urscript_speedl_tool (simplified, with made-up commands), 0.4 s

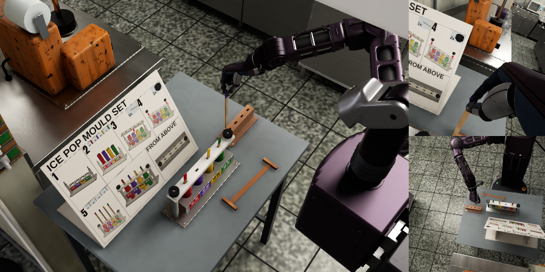R 72 967 895, -24 93 -28, -76 0 65, 0, tips 13 34 104, 14 46 105, 6 37 59, -9 34 53, -18 33 48. Base. Camera 1220, 0 80 60, 100 -1 0

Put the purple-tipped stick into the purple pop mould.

speedl(in_tool([0.214, -0.012, -0.048, -0.02, 0.00, 0.03]), a=5)
rq_move(255)
set_thumb([0.000, 0.000, 0.000])
set_index([0.000, 0.000, 0.000])
set_middle([0.000, 0.000, 0.000])
set_ring([0.000, 0.000, 0.000])
set_little([0.000, 0.000, 0.000])
set_base([0.000, 0.000, 0.000])
